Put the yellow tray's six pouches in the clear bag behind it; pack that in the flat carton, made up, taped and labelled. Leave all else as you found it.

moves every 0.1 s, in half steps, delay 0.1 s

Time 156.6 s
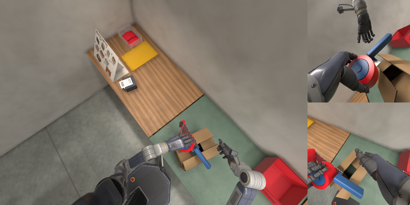C570 R578714257440580506564543564000t564596580i523580605m505584611r486579606l468568591e576706173 L539724272554580528421559484096t515509623i521389622m504395625r487401623l472401605e441754232

R454548490507486507500
R434562485509484508500
R431552478
R433540475
R432534472
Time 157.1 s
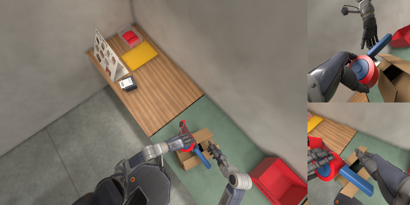C570 R566725254436577505556542571000t564596580i523580605m505584611r486579606l468568591e571719169 L539724272554580528421559484096t515509623i521389622m504395625r487401623l472401605e441754232

R441524473
R458512476 Lt496472501m504520499
R477502484
R492498490
hold
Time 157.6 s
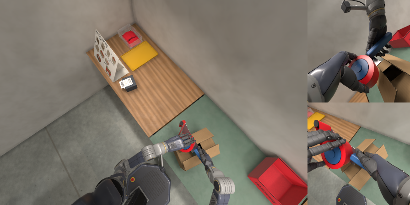C570 R553731248436577505556542571000t564596580i523581605m505584611r486579606l468568591e566729164 L539724272554580527421559485096t515509623i520389622m504395625r488401623l472401605e441754233

hold
Rm500486492r501486492
Li495539506
Rm500486492r501487492
Rm500488490r501489490 Lt497472501i495537506
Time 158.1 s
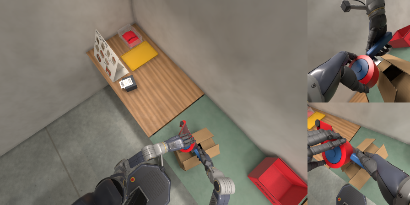C570 R553731248436577504556543571000t564596580i523581605m505573605r487568600l468568591e566728164 L539724272554580527421559485096t515509623i520389622m504395625r488401623l472401605e441754233

Rm500489490r500490490 Li495538506
Rm500491489r500492489
Rm500493489r500494489
Rm500494489r500500501
Ri500494496m500499499r500499499l501495495
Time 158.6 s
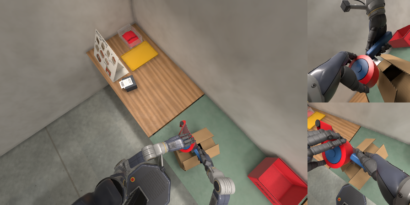C570 R553731248436577504556543571000t564596580i523580605m505558590r488554584l468568591e566728164 L539724272554580527421559485096t515509623i520389622m505395625r488401623l472401605e441754233

Rt499500500i500493495m500499498r500499499l501494495
Ri500493495m500499498r500498498
Ri500493496r500498497l500496498
Rt501499500i500492496m500498496r500498497l500496497
Rm500498496
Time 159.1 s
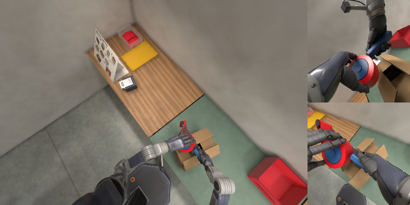C570 R553731248436577504556543571000t563596579i523575601m505555586r488552583l469562586e566728165 L539724272554579527421559485096t515509623i520389622m505395625r488401623l472401605e441754233

Ri500494496r500498497l501497498 L498498499502498501500
Rm500498496r500499497
Ri500495497r500499497l501498499 L497500498500498500500
Rm500498496r500499497 Lt498472501i495537506m502521500
Rt500500501r500499497l500498499
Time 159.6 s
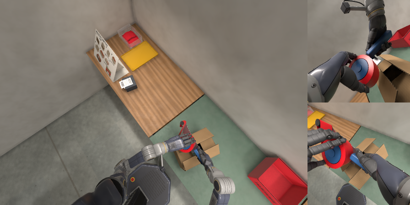C570 R553731248436577504556544571000t564596579i523570599m505552583r488550579l470558583e566728165 L539724272554579528421559486096t516509623i520389622m505395625r488401623l472401605e441754232

Ri500496497m500498496r500499497l500498499
Ri500496497r500499497 Li495539506
Rr500499497l500499499 L498502499t498479502i497527506m502516500r502506501
Ri500496497m500498496r500499497l500499499 Lt499493501i498510503m501505500r501502500
Rr500499497 L498500499t500501500i500499500m500499500r500499500l500499500
Ri500496497r500499497l500499499 Lt500502500i499499499m500498500r500498500l500498499
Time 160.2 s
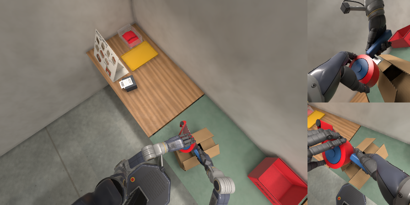C570 R553731248436577503556544571000t565596579i523566598m505550582r488548577l470555582e566728165 L539724272554579528421560486096t517509623i521388622m505394625r488400623l472401605e441754232

Ri500496497m500499496r500499497l500499499 Lt500503499i499499498m500498499r500497500l500497498
Ri500496497m500499496r500499497 Lt500503499i499496497m500496498r500496500l500496498
Rt497501500m500499496r500499497l500499499 Lt499510495i500488492m500489493r500488495l500487492
Rt496502500i500496497m500499496r500499497l500499499 Lt499516492i501481486m499484489r500480488l498479484
Rm500499496r500499497 Lt497518488
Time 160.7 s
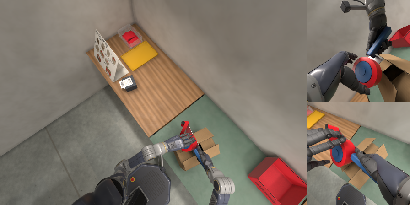C570 R553731248436577504556543570000t564596580i523564595m505548580r488546574l470554580e566728165 L539724272554579528421559485096t516515622i520386621m505388622r488394622l472397603e441754232

Rt496502499i500496497m500499496r500499497l500499499 Lt497511492i501495494m499491493
Rt498501500m500499496 Lt500506494i500500498r500493495l499495495
Rt498500500i500496497m500499496r500499497l501499499 Lm500498498
Rt499500500m500499496l501499499 L496494495502498501500
Ri500497497m500499495r500500497 L481468481504494505500
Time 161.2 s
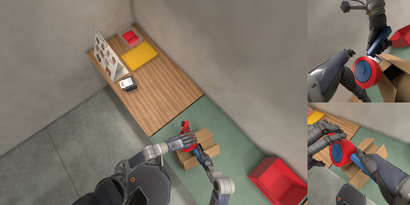C570 R553731248436577504556543570000t560598579i523562593m505546579r488544573l470552579e566728165 L539724272554579528421559485096t515533610i521374610m504373612r488374609l470378588e441754232

Rt499500500i500497497r500500496l500499499 L466442467506490506500t500499500
Rl500499499 L460436477506490509500t500499501i500501501m500501501
Rt502499501i500497497m500499495 L462444500506496509500t500497503i500503503m500503503r500503502l501502502
Rt505498501r500500496l500499499 L468460544504506509500t500497502i500501501m500501500
R502494501504498498500t506497501i500497497l500499499 L472476584501514510500t500490506i500506503m500503501r500505504l501504504e464452574
